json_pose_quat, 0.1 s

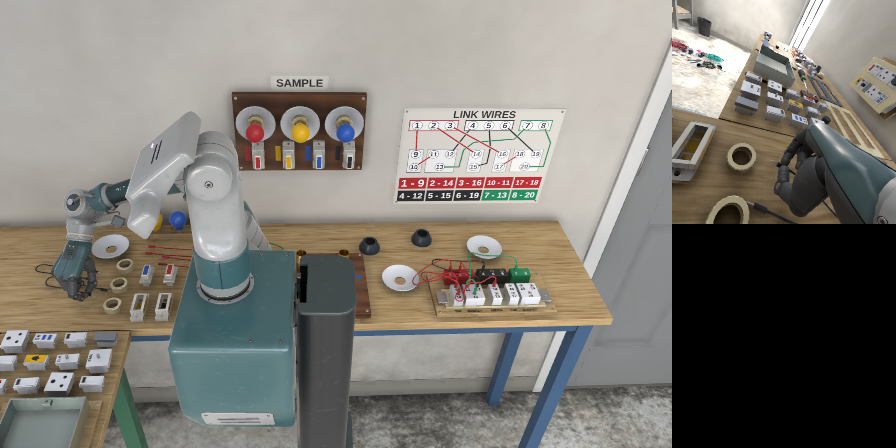R 474 -402 874, -12 15 -98, 31 94 10, 0, tips 17 38 106, 19 53 108, 7 45 63, -10 42 56, -22 42 51. Base. Camera -78 599 1916, -3 -78 -63, -100 1 3
{"arm": {"position": [0.474, -0.402, 0.874], "rotation": [0.073, -0.155, -0.983, -0.064], "gripper": 0.000, "thumb": [0.017, 0.038, 0.106], "index": [0.019, 0.053, 0.108], "middle": [0.007, 0.045, 0.063], "ring": [-0.010, 0.042, 0.056], "little": [-0.022, 0.042, 0.051]}, "base": [0.000, 0.000, 0.000]}

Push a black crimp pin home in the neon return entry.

{"arm": {"position": [0.474, -0.402, 0.880], "rotation": [0.071, -0.155, -0.983, -0.063], "thumb": [0.019, 0.050, 0.099], "index": [0.022, 0.041, 0.100], "ring": [-0.010, 0.043, 0.056], "little": [-0.022, 0.041, 0.051]}}
